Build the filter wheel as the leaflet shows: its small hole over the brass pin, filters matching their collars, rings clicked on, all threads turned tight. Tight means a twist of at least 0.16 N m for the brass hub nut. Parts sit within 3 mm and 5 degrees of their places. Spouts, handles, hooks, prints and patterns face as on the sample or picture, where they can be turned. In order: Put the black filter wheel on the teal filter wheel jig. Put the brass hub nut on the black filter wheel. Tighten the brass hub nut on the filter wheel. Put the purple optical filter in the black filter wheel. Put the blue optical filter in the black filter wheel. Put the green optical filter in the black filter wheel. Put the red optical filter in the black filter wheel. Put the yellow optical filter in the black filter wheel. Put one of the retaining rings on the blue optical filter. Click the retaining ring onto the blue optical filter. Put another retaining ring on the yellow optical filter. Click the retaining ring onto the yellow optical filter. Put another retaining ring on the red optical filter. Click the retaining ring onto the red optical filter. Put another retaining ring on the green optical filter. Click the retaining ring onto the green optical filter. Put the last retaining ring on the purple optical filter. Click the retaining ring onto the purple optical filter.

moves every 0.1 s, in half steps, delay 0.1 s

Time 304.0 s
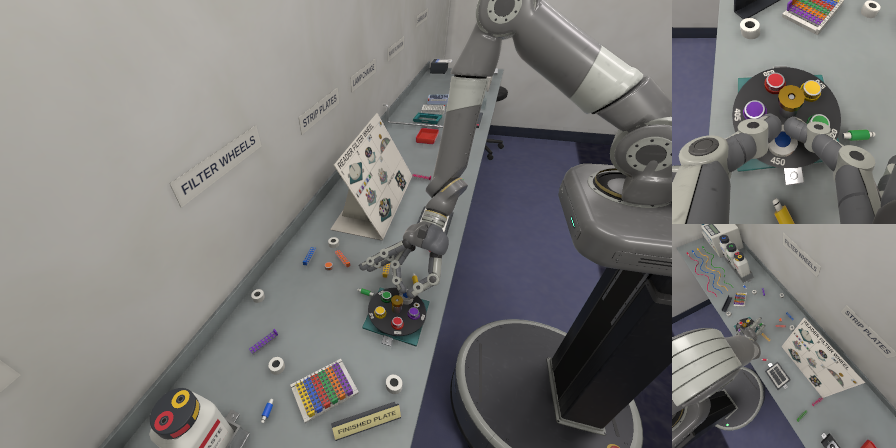C538 R529663386456567440417495555007t500483676i530623658m500513677r470621660e584523444

R473480401511512491500t500482500m500520501r500503497e477464403
R472496395511512491500e470478396
R473504397511512491500e469486390
R474510398511512491500r500503497e473492385
R473516401511510491500e476500383
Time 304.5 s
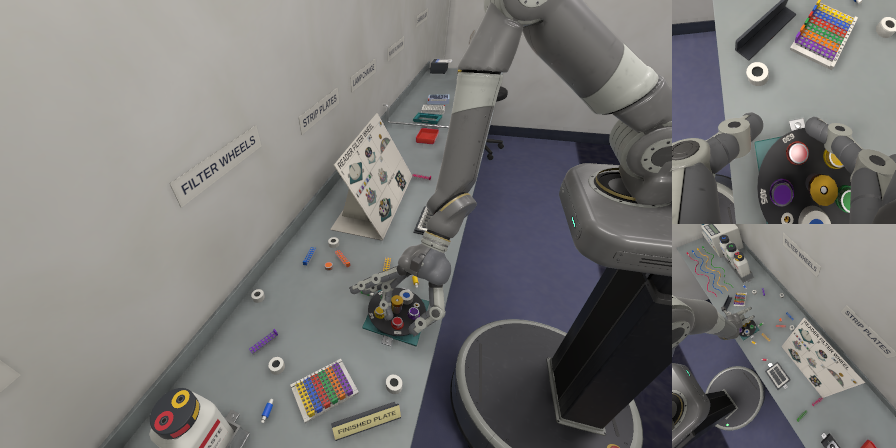C538 R522662358457576452423497564044t500466676i530624657m500533678r470620661e577517415

R472524407511510491500r500503497
R474532413509510492500r500503497
R481536436506508494500r500503497
R491536463505506497500r500506494
R496522486
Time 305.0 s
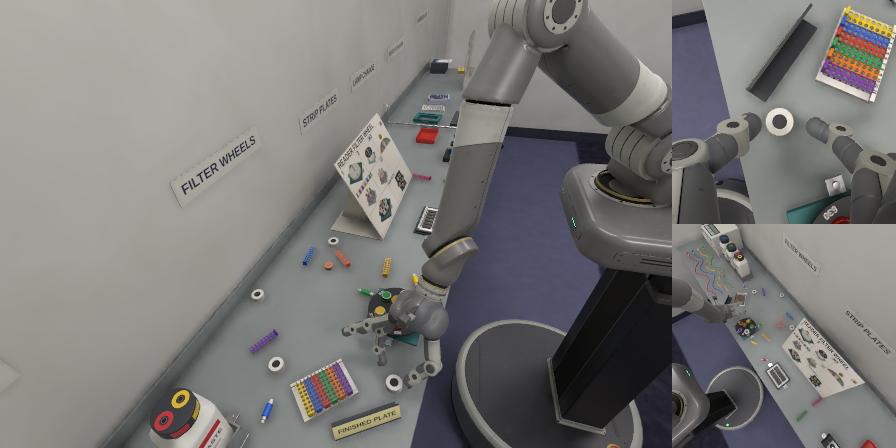C538 R516671338459583461428498569045t500465676i530624657m500533678r470617663e571522391

hold
R499500503
hold
hold
hold
R500508500
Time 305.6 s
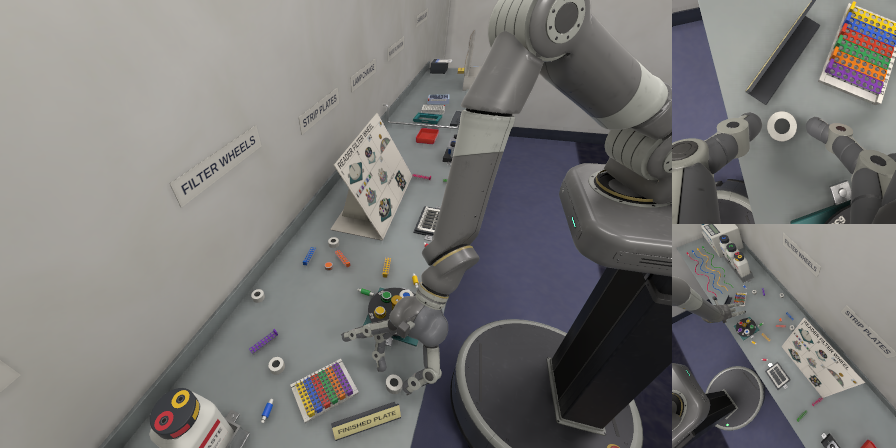C538 R516672338459583461428497570045t500465676i530624657m500533678r470619662e571523389

R500514500501502497500
R500518500
R500520500500500500500
R500518500
R500516500t500505500m500495500
